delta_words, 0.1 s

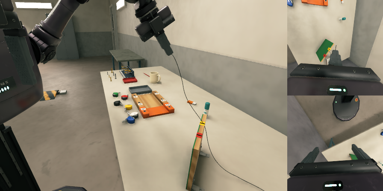R -197 74 175, 0 100 0, 9 0 100, 110. L 83 77 516, 53 84 9, 83 -54 13, 0. Camera 1312, -1 42 91, 100 1 0

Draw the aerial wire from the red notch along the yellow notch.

R right 0 tipaway 0 L left 4 down 18 away 21 tipaway 0
